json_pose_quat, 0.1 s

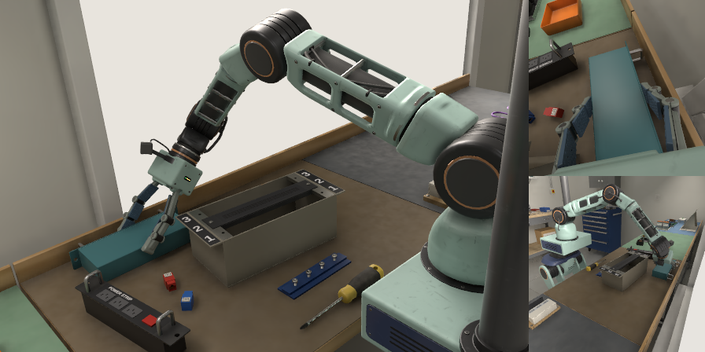R 652 215 43, 0 71 -70, 100 0 0, 90. Base. Camera -281 625 639, 70 -57 -44, -65 -75 -6
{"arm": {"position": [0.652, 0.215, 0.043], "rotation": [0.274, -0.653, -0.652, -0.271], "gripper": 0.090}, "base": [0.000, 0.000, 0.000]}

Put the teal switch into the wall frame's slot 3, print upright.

{"arm": {"position": [0.652, 0.215, 0.078], "rotation": [0.273, -0.652, -0.652, -0.274], "gripper": 0.080}}
